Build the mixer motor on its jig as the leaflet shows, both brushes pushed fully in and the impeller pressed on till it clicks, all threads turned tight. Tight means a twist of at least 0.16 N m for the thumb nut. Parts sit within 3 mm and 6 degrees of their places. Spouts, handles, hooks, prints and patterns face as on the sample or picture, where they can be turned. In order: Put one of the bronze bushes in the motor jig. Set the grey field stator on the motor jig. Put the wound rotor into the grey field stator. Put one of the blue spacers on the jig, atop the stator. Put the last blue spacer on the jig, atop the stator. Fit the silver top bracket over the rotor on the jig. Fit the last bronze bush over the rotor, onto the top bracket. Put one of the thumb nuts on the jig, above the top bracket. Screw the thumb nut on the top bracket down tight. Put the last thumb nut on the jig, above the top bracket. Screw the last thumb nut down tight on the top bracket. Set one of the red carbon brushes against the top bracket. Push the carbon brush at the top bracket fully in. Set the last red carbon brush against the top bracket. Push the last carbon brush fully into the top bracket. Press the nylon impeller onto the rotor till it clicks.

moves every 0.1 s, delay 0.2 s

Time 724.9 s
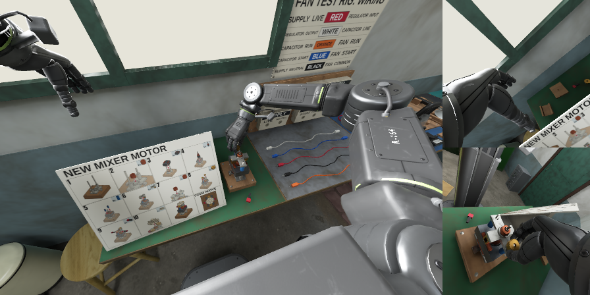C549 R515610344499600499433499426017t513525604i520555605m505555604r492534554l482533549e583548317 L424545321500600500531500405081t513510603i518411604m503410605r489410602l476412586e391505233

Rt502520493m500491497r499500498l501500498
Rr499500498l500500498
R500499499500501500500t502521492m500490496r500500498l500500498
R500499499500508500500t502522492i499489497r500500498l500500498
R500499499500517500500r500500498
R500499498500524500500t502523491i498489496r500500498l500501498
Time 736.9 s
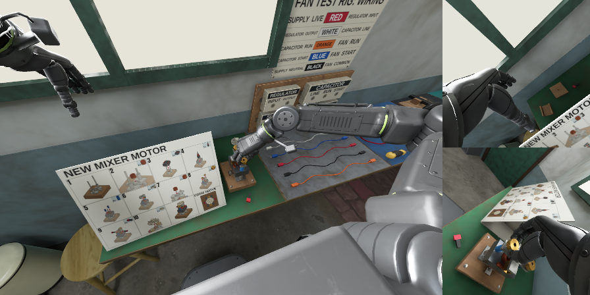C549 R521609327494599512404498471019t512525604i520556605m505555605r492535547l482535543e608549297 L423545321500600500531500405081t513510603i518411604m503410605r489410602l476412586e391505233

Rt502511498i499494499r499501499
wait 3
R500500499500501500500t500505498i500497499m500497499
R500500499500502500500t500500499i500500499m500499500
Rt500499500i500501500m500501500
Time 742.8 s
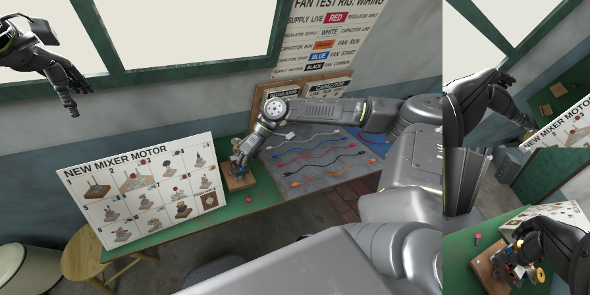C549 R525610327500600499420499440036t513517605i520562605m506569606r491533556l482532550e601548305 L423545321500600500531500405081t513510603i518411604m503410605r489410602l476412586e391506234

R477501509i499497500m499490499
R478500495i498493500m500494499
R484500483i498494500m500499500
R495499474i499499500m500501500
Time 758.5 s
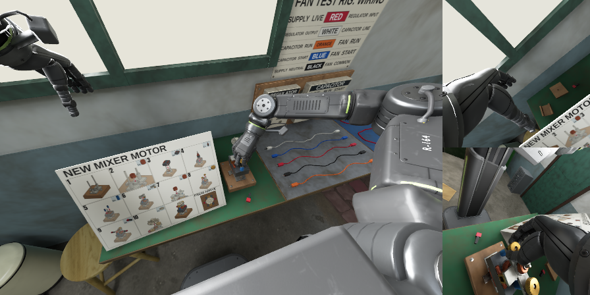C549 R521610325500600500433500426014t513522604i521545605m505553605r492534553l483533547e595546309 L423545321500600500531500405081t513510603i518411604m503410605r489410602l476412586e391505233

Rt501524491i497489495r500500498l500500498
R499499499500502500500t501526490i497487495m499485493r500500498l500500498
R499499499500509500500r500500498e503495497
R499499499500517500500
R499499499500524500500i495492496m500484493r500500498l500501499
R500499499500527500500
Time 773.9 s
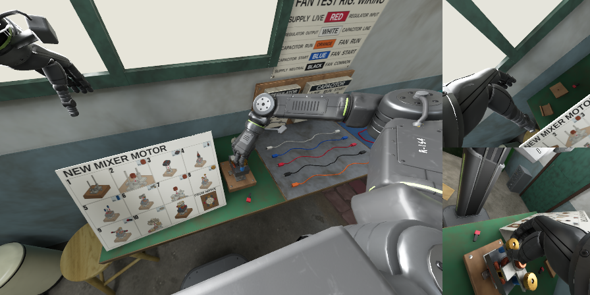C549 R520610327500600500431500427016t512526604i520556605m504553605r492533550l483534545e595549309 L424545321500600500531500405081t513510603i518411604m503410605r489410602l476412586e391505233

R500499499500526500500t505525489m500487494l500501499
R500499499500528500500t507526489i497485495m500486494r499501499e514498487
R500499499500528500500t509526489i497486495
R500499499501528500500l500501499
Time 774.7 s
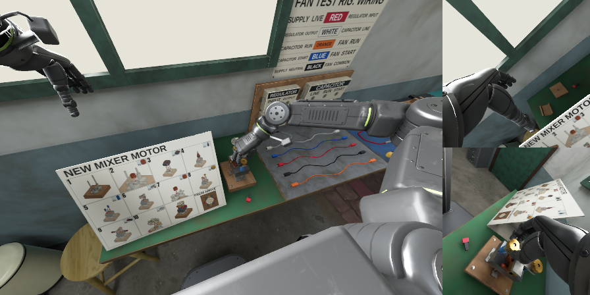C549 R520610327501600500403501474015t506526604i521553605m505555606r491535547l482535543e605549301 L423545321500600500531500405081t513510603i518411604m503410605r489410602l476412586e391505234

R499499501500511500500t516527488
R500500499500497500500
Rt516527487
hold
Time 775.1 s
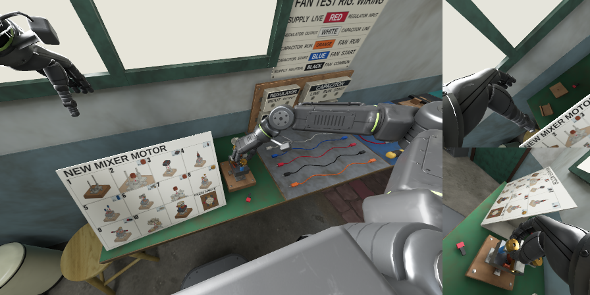C549 R520610327500600499401500488015t507526604i521554605m506553605r492536547l482535543e606550299 L423545321500600500531500405081t513510603i518411604m503410605r489410602l476412586e391505234

Rt516527488i496486495
hold
R500499497t509514496i498493498m499493497
R500497498t500501500i501500500m500499500
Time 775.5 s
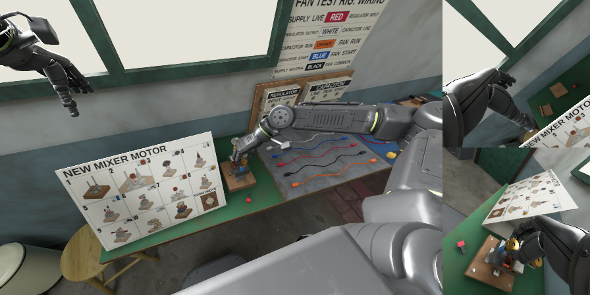C549 R520610327500600499402500481015t508526604i520554605m506553605r492536547l482535543e606550299 L424545321500600500531500405081t513510603i518411604m503410605r489410602l476412586e391505233

R501496498t500499500i501501500m500501500
R501494498t501499500i501502500m500501500
R501493498t502499500i500502500m500501500
R500493498t501498500i500502500m500502499
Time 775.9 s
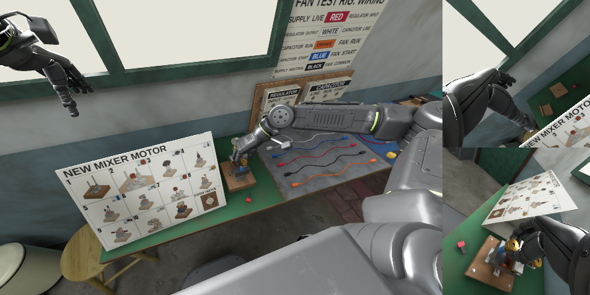C549 R520610327500600499402500481020t507524604i521556605m506556606r492536547l482535543e606550299 L424545321500600500531500405081t513510603i518411604m503410605r489410602l476412586e391505233

R500495499500495500500t502492500i500506500m500506499r500500502l500499503
R500497499500486500500t503493500i499505500m499506499r500499503
R500499499500478500500t503496500i499503500m499504500r500498506l501498505
R499499499500474500500t503499500l500499503
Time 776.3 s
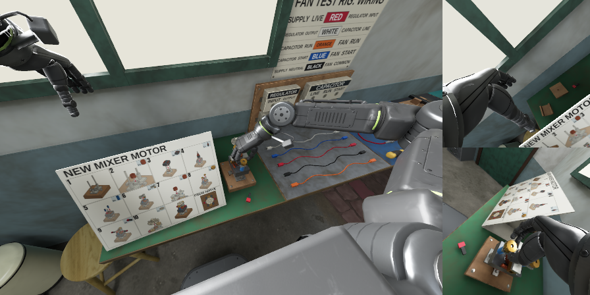C549 R520608327500600499403500476031t509518604i521561605m506561605r492535549l482535545e605549300 L423545321500600500531500405081t513510603i518411604m503410605r489410602l476412586e391505233

R499499499500472500500m500499500r500500503l500500502e482496517
R499499499500471500500r500500502l500500501
R500499499500471500500r500500502l500500501
R500499499500471500500l500500501
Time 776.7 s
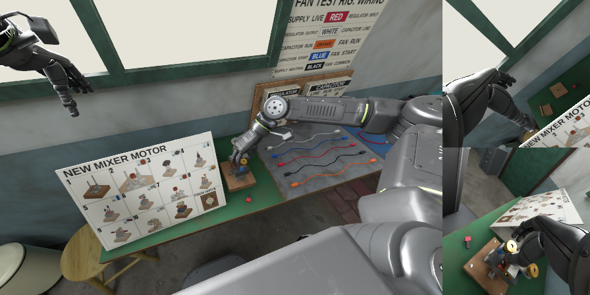C549 R520608327500600500415500448033t512517604i520562605m505562605r492534553l482534548e600548305 L423545321500600500531500405081t513510603i518411604m503410605r489410602l476412586e391505233

R500500499500476500500l500500501
Rr500500501
hold
R500499498500498500500l501500501
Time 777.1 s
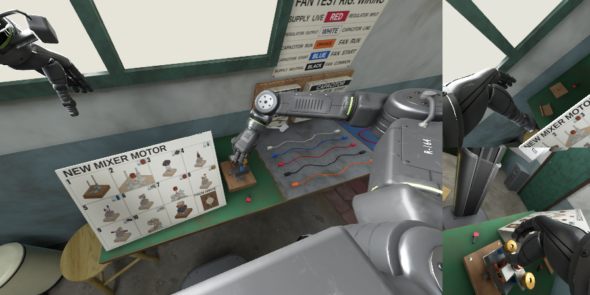C549 R520608327500600500432500427032t512517604i520562605m505561605r492534555l482533549e595548309 L424544321500600500531500405081t513510603i518411604m503410605r489410602l476412586e391505233

hold
hold
R500502499l500499500
R500504500
R500506500
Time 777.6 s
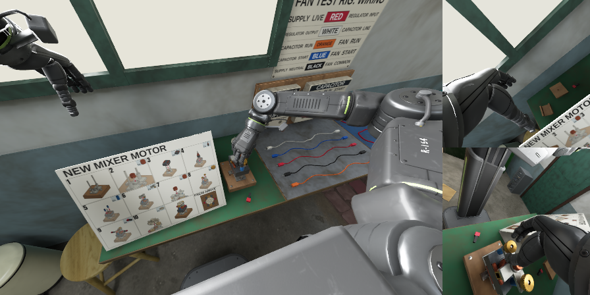C549 R520608327500600499433500425032t512517604i520562605m505561605r492534556l482533550e595549309 L424544321500600500531500405081t513510603i518411604m503410605r489410602l476412586e391505233

R500506500
hold
R500502499
hold
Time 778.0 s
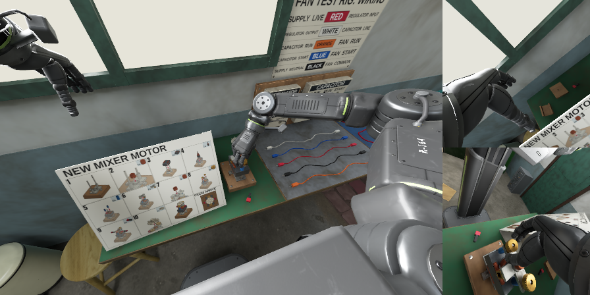C549 R520610327500600499433500425032t512517604i520562605m505561605r492534556l482533550e595549310 L424544321500600500531500405081t513510603i518411604m503410605r489410602l476412586e391505233

Rt500502500i500497500m500497500
Rt500504500i500495500m500495500
hold
Rt500504500i500495500m500495500
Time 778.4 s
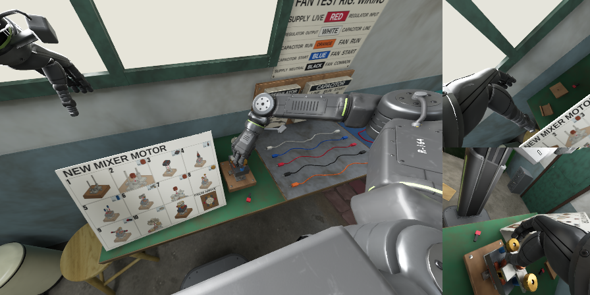C549 R520610327500600499433500425028t512518604i520559605m505559605r492534556l482532550e595549310 L424544321500600500531500405081t513510603i518411604m503410605r489410602l476412586e391505233

Rt500503500i500495500m500495500
Rt500503500i500499500m500499500
Rt500503501i499501500m500501500
Rt501500500i499498499m500498499
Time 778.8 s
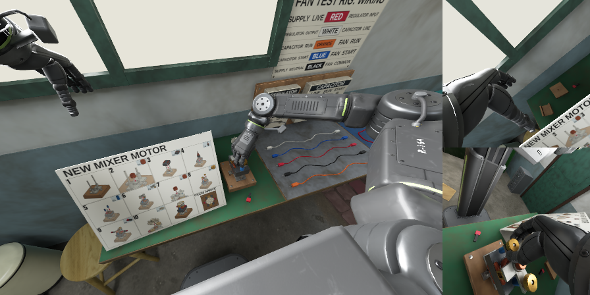C549 R520610327500600499433500425022t512522604i520557606m505556606r492534556l482532550e595549310 L424544321500600500531500405081t513510603i518411604m503410605r489410602l476412586e391505233

Rt501510497i499492498m500492497r500500499l500500499
Rt502520492i498486496m499487495r500500497l501500498
Rt503527489i498483495m499484494
Rm499486494l501501498
Rr500500498l501500498
Ri497484494r500500498l500500498
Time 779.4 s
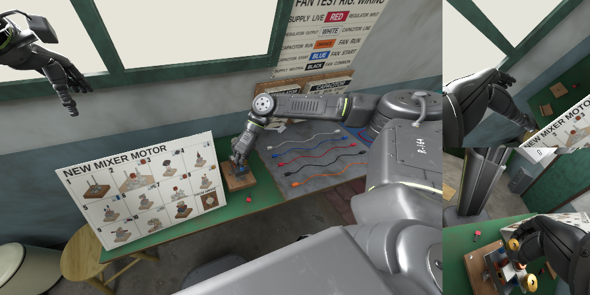C549 R520610327500600499433500425017t512525604i521555605m505553605r492534553l483533548e595549310 L424545321500600500531500405081t513510603i518411604m503410605r489410602l476412586e391505233

R501499499500501500500r500500498l500500498
R501499499500509500500
R501499499500517500500r500500498l500500498
R501499499501523500500t503523491i498486495m500489495r500500498l500501498
R501499499501526500500t504524490i497485495m500487495r500500498e515499487
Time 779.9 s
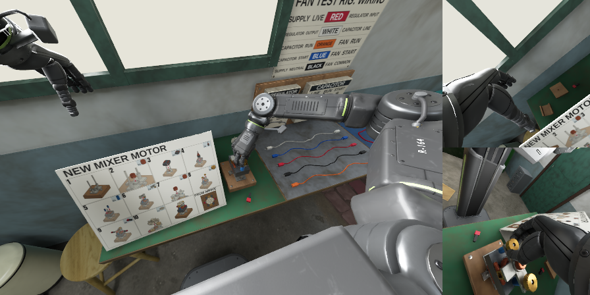C549 R520610327500600499430500429016t512525604i520554605m505553605r492534551l482533545e596550308 L424545321500600500531500405081t513510603i518411604m503410605r489410602l476412586e391505233

R501499499500528500500t506526489m500486494r500501498
R501499500500528500500l500501499
R500499500500528500500t509525490m498485493
R500499500501528500500t511525490r499501499
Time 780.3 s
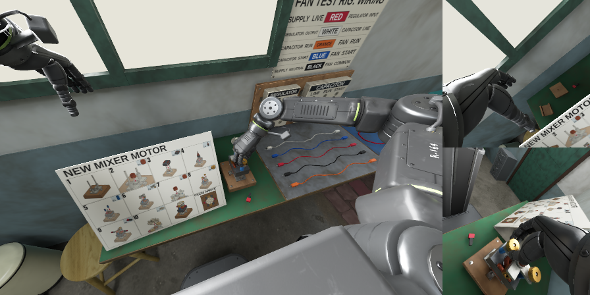C549 R520610327501600499412500452016t507525603i520553605m506554606r492534548l482534543e602550304 L424545321500600500531500405081t513510603i518411604m503410605r489410602l476412586e391505234

R500499501501529501500t513525490
R500499502501527501500t514526489r500501499e510497488
R500500500500495500500
hold
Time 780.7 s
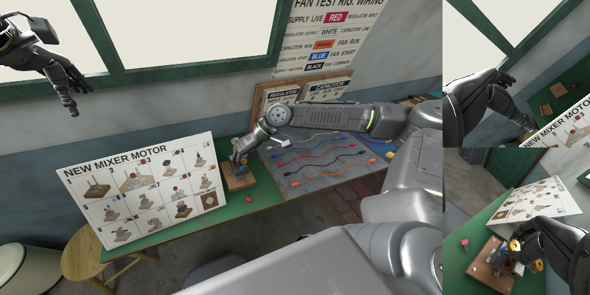C549 R520610327501600499402500481015t505526603i520552605m504554606r491535547l482535543e606550300 L423545321500600500531500405081t513510603i518411604m503410605r489410602l476412586e391505234

hold
R500499500500495500500t515527489r500501500
hold
Rt510518494i498491497m500490496
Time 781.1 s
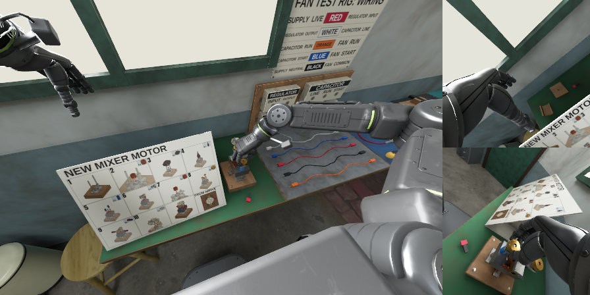C549 R520611327501600499404500473016t508525603i520552605m504554605r492536547l482535543e604550301 L423545321500600500531500405081t513510603i518411604m503410605r489410602l476412586e391505234

R500498499t502504499i500498499m500497499r500499500
R500496499t500499500i500501500m500501500
R500495499t500499500i500501500m500501500
R500493500t501499500i499502500m500502500
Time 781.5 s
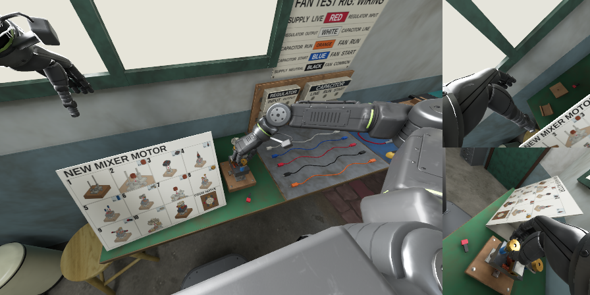C549 R520610327501600499404501472017t507524604i521553605m504555606r492536547l482535543e604549301 L423545321500600500531500405081t513510603i518411604m503410605r489410602l476412586e391505234

R500493499t500498500i500502500m500502500
R500494499500498500500t502493500i499507500m500506500r500500501l500500501
R500496499500491500500t503494501i499507500m501505500r500499505l500499504
R500498499500483500500t504496501i499505500r500499504
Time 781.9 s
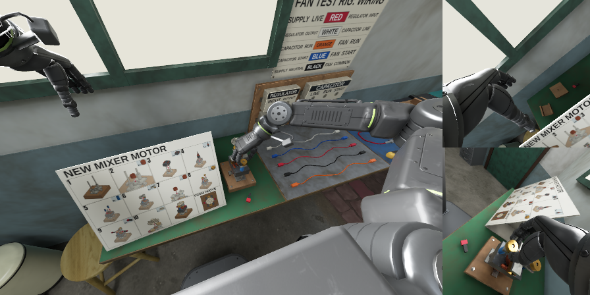C549 R520609327501600499404501472023t507522604i521556605m504557606r492535547l482535543e605549301 L423545321500600500531500405081t513510603i518411604m503410605r489410602l476412586e391505233

R500499499500478500500i500501500l500499502
R499500499500476500500t502500500r500500502l501498503
R499500499499476500500l501499503
R499500499499476500500
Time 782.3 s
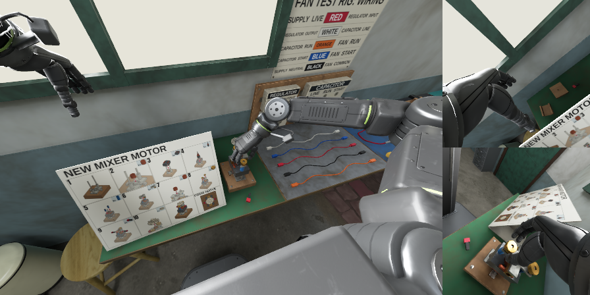C549 R521608327501600500411501455033t511517605i520562606m505562606r492534551l482534546e601549304 L423545321500600500531500405081t513510603i518411604m503410605r489410602l476412586e391505233

R500499499500475500500t501500500r500500502
R500499498500477500500l500500501
hold
R500499499500492500500r500500502
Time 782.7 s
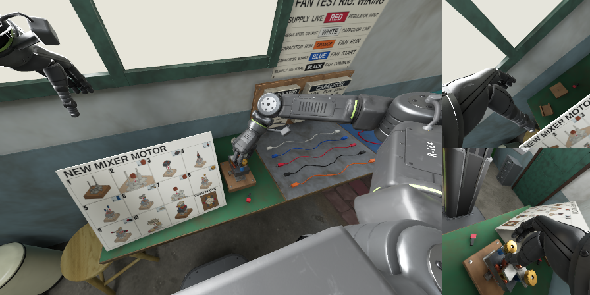C549 R520608327501600499426500432033t512517604i520562606m505562606r492534553l482533549e596550308 L424545321500600500531500405081t513510603i518411604m503410605r489410602l476412586e391505233

hold
hold
hold
R500502499
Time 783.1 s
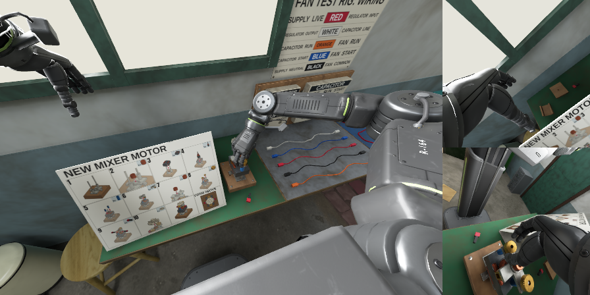C549 R520608327501600499434500425033t513517604i520562606m505562606r492534556l482532550e595550309 L424545321500600500531500405081t513510603i518411604m503410605r489410602l476412586e391505233

R500505500
R500506500
R500506500
R500504500
